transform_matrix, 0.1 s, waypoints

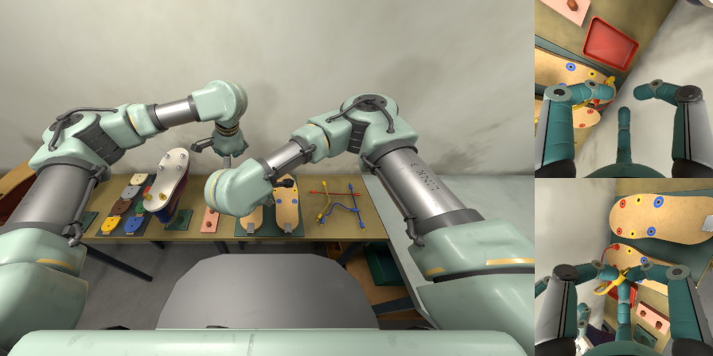R 440 20 155, 64 -17 -75, -67 36 -65, 11, tips 0 -16 132, 11 6 132, -11 7 132. L 545 130 172, 25 17 -96, 41 87 26, 30, tips 0 23 132, 20 -12 133, -20 -11 132. Base. Head 0 49. Camera 105 1 581, 66 0 -75, 0 -100 0
right matrix: -0.378 -0.670 0.639 0.440 -0.918 0.358 -0.169 0.020 -0.116 -0.651 -0.750 0.155; gripper: 0.011; thumb: 0.000 -0.016 0.132; index: 0.011 0.006 0.132; middle: -0.011 0.007 0.132
left matrix: -0.877 0.414 0.246 0.545 0.458 0.873 0.165 0.130 -0.146 0.257 -0.955 0.172; gripper: 0.030; thumb: 0.000 0.023 0.132; index: 0.020 -0.012 0.133; middle: -0.020 -0.011 0.132
base: 0.000 0.000 0.000
head: 0.001 0.849

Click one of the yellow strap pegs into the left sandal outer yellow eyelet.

right matrix: -0.379 -0.674 0.634 0.440 -0.918 0.358 -0.168 0.021 -0.114 -0.646 -0.755 0.155; gripper: 0.000; thumb: 0.000 -0.010 0.128; index: 0.010 0.004 0.130; middle: -0.011 0.004 0.131
left matrix: -0.897 0.342 0.279 0.543 0.366 0.930 0.040 0.134 -0.246 0.139 -0.959 0.141; thumb: 0.000 0.022 0.131; index: 0.019 -0.011 0.132; middle: -0.020 -0.011 0.133
base: 0.000 0.000 0.001
head: 0.014 0.841
